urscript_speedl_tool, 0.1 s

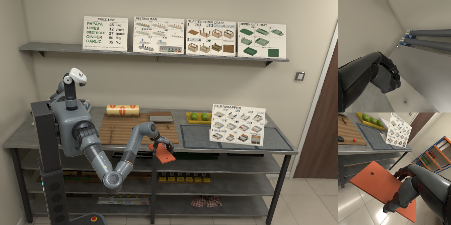R 6 930 1377, 0 100 0, 87 1 50, 84, tips 17 -3 124, 28 97 125, 6 97 125, -17 98 122. L -895 990 2094, 0 100 -1, 94 0 -33, 19, tips 17 -28 123, 25 -62 124, 6 -64 124, -14 -42 56. Base. Camera 1131, 2 43 90, 100 -6 0

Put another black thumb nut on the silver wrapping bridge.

speedl(in_tool([0.000, 0.000, 0.000, 0.00, 0.00, 0.00]), a=5) # right
rq_move(70) # right
set_thumb([0.000, 0.000, 0.000]) # right
set_index([0.000, 0.000, 0.000]) # right
set_middle([0.000, 0.000, 0.000]) # right
set_ring([0.000, 0.000, 0.000]) # right
speedl(in_tool([-0.034, -0.279, -0.005, -0.07, 0.05, -0.69]), a=5) # left
rq_move(244) # left
set_thumb([0.000, 0.000, 0.000]) # left
set_index([0.000, 0.000, 0.000]) # left
set_middle([0.000, 0.000, 0.000]) # left
set_ring([0.000, 0.000, 0.000]) # left
set_base([0.000, 0.000, 0.00])
